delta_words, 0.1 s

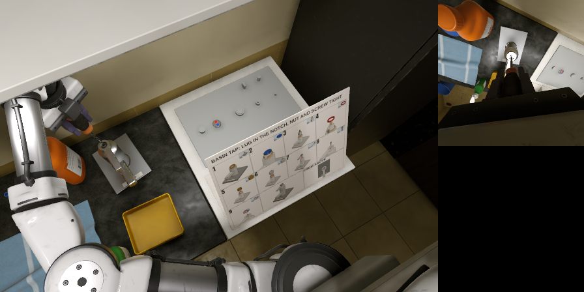R -335 583 300, 2 100 -1, 47 0 88, 31. Base. Camera 871, -1 92 38, 100 1 0

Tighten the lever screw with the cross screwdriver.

R left 1 down 3 cw 12 close 9
